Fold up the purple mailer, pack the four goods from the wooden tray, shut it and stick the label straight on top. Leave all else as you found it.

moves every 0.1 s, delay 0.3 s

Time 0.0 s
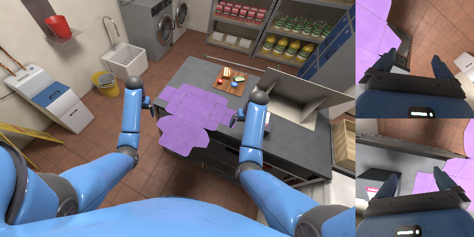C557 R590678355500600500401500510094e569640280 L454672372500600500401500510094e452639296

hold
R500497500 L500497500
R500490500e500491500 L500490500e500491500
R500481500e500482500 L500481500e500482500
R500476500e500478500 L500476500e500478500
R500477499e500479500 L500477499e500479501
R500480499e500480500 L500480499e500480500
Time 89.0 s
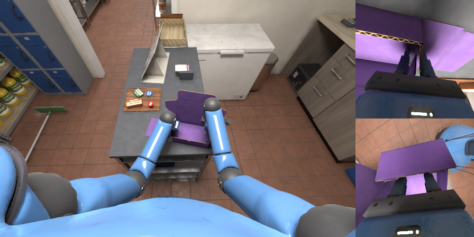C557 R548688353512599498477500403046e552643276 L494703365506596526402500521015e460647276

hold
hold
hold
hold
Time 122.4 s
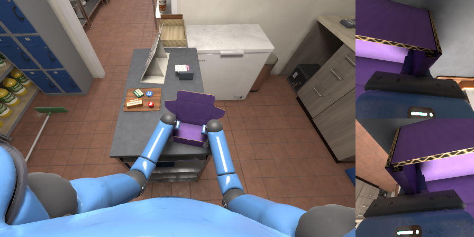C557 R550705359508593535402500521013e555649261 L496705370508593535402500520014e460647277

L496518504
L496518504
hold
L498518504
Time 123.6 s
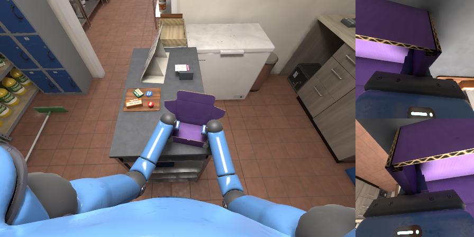C557 R550703357508593536402500522013e555649257 L495704369508593536402500521013e460647273

R509478489500496500500 L505478483500495500500
R510483488500495500500 L506483480500494500500
R509491490500495500500 L505491482500495500500
R506497493499496500500 L503497488499496500500
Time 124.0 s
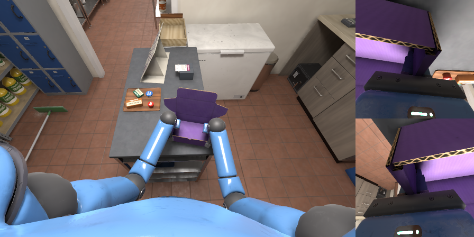C557 R552695355507593537402500518013e556650255 L497695365507593537402500517013e460648271

R504500496 L500500494
L499500498
hold
hold
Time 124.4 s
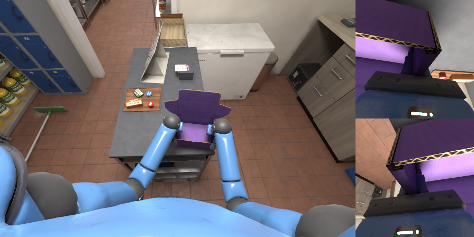C557 R554692352505593537401500512013e556650252 L499692359504593537401500512013e459649267

B500501499
B499504498
B497508496
B496512493
B496516491
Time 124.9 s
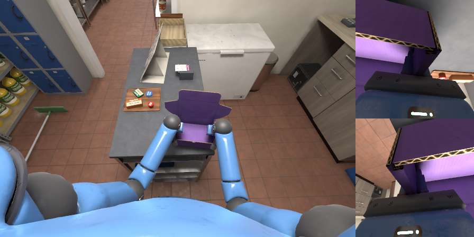C557 R554692352505593537401500512013e556650251 L499692358504593537401500512013e458649267

B495520489
B493524487
B493528485
B492532482
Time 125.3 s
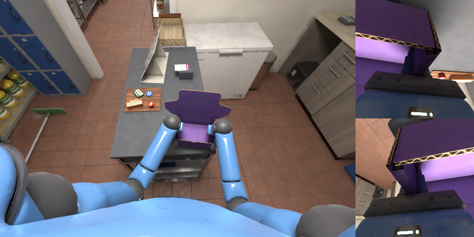C557 R554692352505593537401500512013e555650251 L499692358504593537401500512013e457649267

B491535480
B490537479
B490540478
B489544476
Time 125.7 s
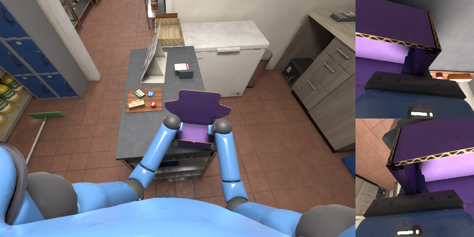C557 R554693352504593537401500512013e554650251 L499692358504593537401500512013e457649267

B488547474
B488548473
B488550472
B487552471
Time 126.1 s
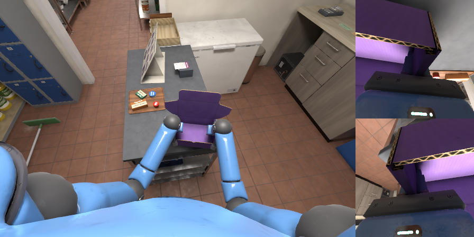C557 R554693352504593537401500512013e553650251 L499692358504593537401500512013e456649267

R501499500 B486554470
B486555469
B487555469
B487555469
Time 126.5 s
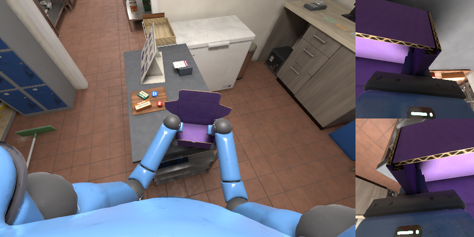C557 R554693352505593537401500512013e553650250 L499692358504593537401500512013e456649267

B486556469
B486556469
B486555470
B487554470
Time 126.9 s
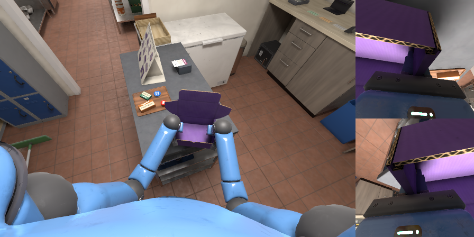C557 R554692352505593537401500512013e553650251 L499692358505593537401500512013e456649267

B487553470
B487551471
R502500500500500500500 L499500501500499500500 B487550472
B488548473
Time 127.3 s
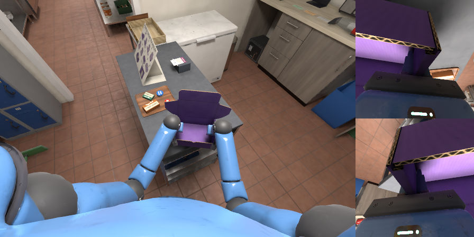C557 R554692352505593537401500512013e554650251 L499692359505593537401500512013e457649267

B489546475
B489543476
B489540477
B490537479
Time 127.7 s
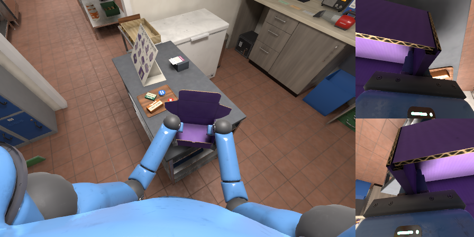C557 R554692352505593537401500512013e554650251 L499692358505593537401500512013e457649267

B492534482
B492530483
B493526485
B494523487
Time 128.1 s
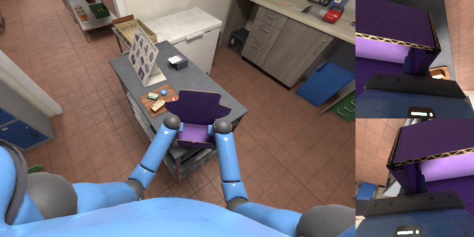C557 R554692352505593537401500512013e555650251 L499692358505593537401500512013e458649267

B495520489
B496515491
B497511494
B498507496
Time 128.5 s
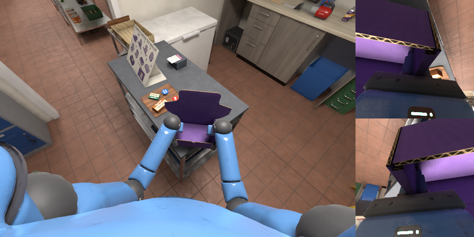C557 R554692352505593537401500512013e556650251 L499692358505593537401500512013e458649267

hold
B500504496
B502511490
B504520482
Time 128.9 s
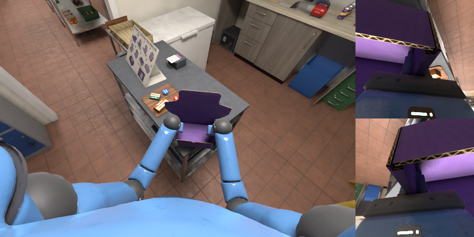C557 R554692352505593537401500512013e557650252 L499692358505593537401500512013e459649267

B506528474
B508535467
B510542460
B512548453
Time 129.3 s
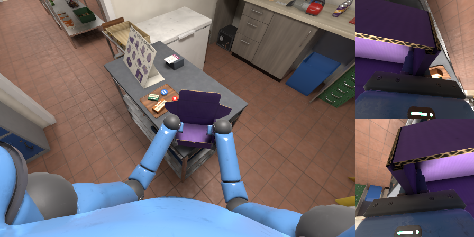C557 R553693352504593537401500512013e553650252 L498692358504593537401500512013e456649268

B514554448
B515558444
B515561440
B517564437
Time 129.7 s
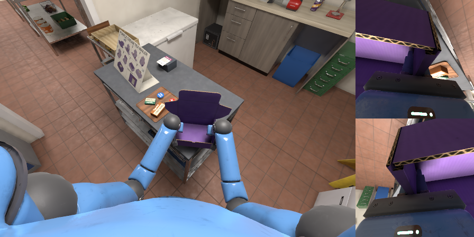C557 R554692352505593537401500512013e553650252 L499692358504593537401500512013e456649269

B517567435
B517568435
B517566435
B518564437
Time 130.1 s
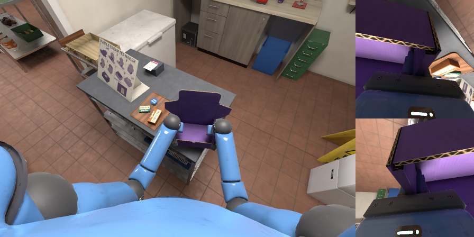C557 R554692352505593537401500512013e553650252 L499692359504593537401500512013e456649270

B517563439
B515560442
B513555447
B512549452
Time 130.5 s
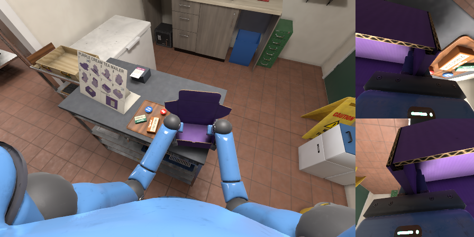C557 R554692352505593537401500512013e554650252 L499692358505593537401500512013e457649269

B510543458
B508537464
B507530471
B505521479
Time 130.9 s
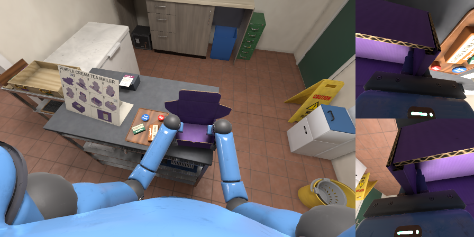C557 R554692352505593537401500512013e556650251 L499692358505593537401500512013e458649268

B503513487
hold
hold
hold
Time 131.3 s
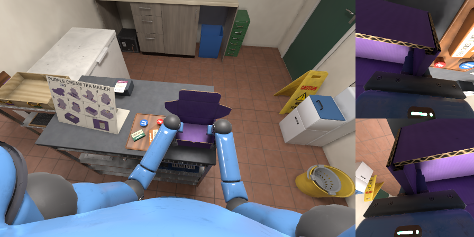C557 R554692352505593537401500512013e557650251 L499693358505593537401500512013e459649267

hold
hold
hold
hold
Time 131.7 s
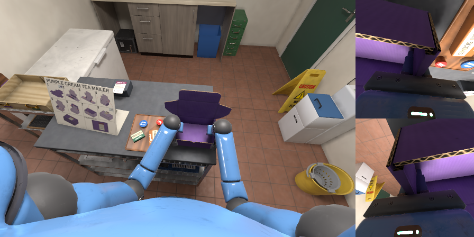C557 R554692352505593537401500512013e556650252 L499692358504593537401500512013e458649267

hold
hold
R501506499 L500505499
R500513500 L499512498
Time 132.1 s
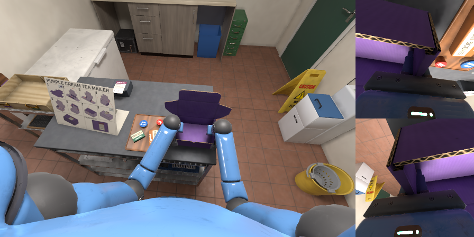C557 R554692352505593537401500512013e557650251 L499693358505593537401500512013e459649267

R500520500 L498519499
R500524500 L499523500
R501520499 L499520500
R501513499 L500513499
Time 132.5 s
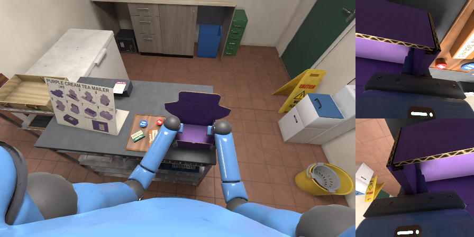C557 R554696352504593537401500512013e556650251 L499696358504593537401500511013e458649266

R501507499 L499507499
R501505499 L499504500
R501506500 L499505500
R501507500 L499506500
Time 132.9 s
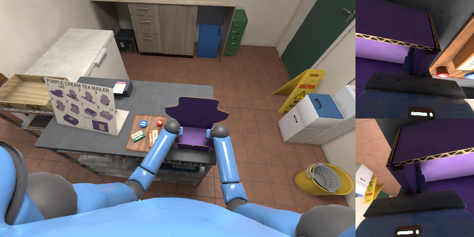C557 R554704352505593537401500512013e556650251 L499704358504593537401500512013e458649266

L499506500502500500500
hold
hold
R500500501500500500500 L500500501500500500500
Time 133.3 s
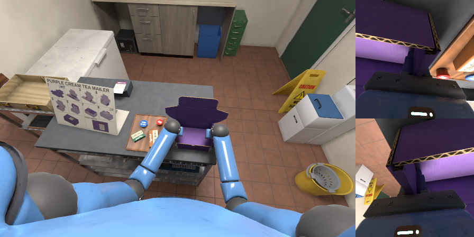C557 R554704353504594535401500512013e556650253 L499705358504594535401500512013e459649268

hold
hold
hold
R500499499500500500500 L500499499500500500500
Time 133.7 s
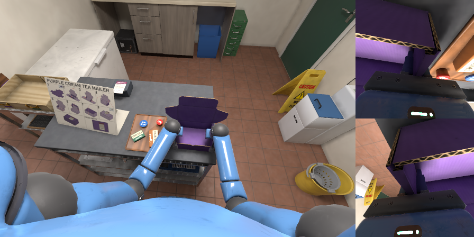C557 R554704352504594535401500512013e556650252 L499704358504594534401500512013e459649267

hold
hold
R500500501 L500500501
hold
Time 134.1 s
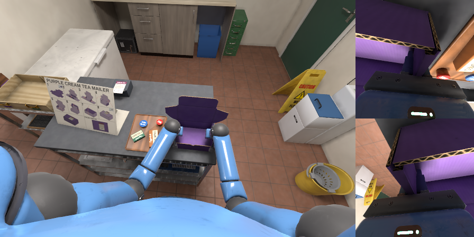C557 R554704352504594534401500512013e556650252 L499704358504594534401500512013e459649267

R500499500500500500511 L500499500500500500511
hold
hold
hold
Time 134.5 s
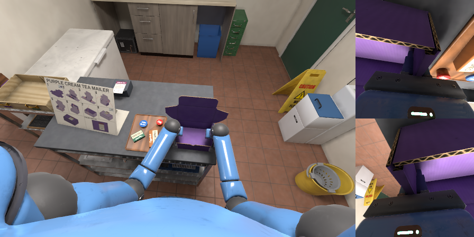C557 R554704352504594534401500512013e556650252 L499704358504594534401500512013e459649267

hold
hold
R500499500502500500500 L500498500502500500500
R500495500504500500500 L499494500504500500500
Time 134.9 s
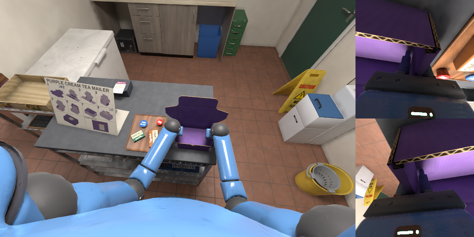C557 R554704352504594534401500512024e556650253 L499704358504594534401500512024e459649268

R500485499 L499484499
R500472499 L499472499
R500463499 L500463500
R500460500 L500460500
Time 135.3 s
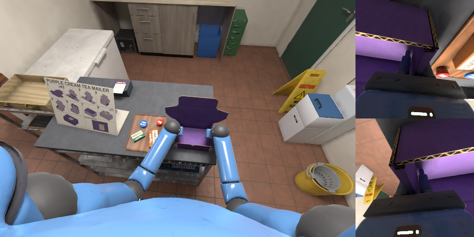C557 R554701352504593537401500512024e556650250 L498701358504593537401500512024e458649266

R506461498500500499506 L489464494499505500500
R517463494 L470471484497514501500
R528470489 L455482481496520502540
R537481485 L447494487496523503540
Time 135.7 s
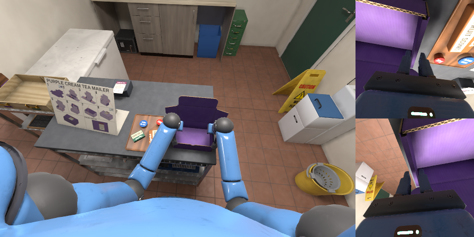C557 R555684351505593538401500512024e556650252 L496684357505593537401500515024e458649266

R543489483 L443505495496523503540
R545492483 L443512500496523503540
R541494485 L443515502496523503539
R533495488 L443515503496523503500
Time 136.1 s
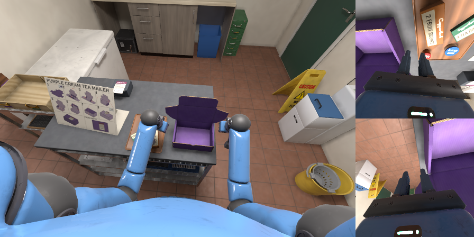C557 R570675346505592538401500512030e559651250 L475680352513595529411498546037e452651261

R522497492 L447513502496523503500
R509499496 L456511501496523503500
L471507500497517503500
L487503500498508502500
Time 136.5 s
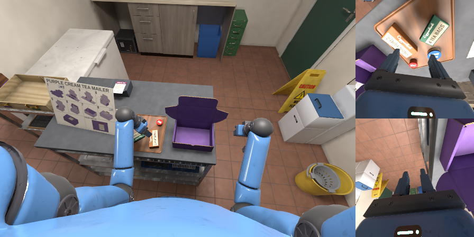C557 R585672340504593538401500512030e560651248 L450686352518597517433499574076e448650265

hold
hold
hold
hold
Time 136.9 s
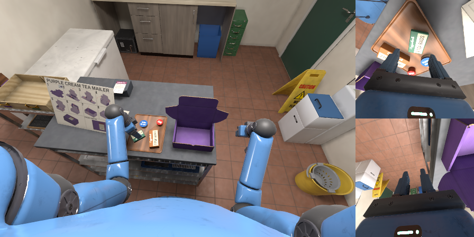C557 R585672340505593538401501512030e560651248 L443688352518598511446500584076e447649269

hold
hold
hold
R500499499 L499499499
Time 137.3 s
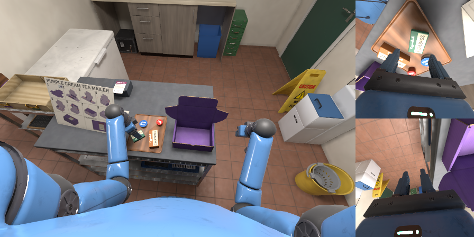C557 R585672340505593538401501512030e560651248 L443688352518598511445500584076e446649269

R500498498
hold
L500500499
R500500500
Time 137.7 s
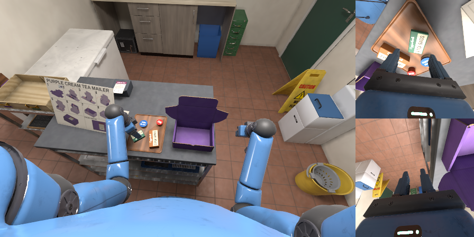C557 R585672339505593537401500512030e560651248 L443688352517598511445500584076e446649269

L500501500
L498512501
L496525501
L497529500
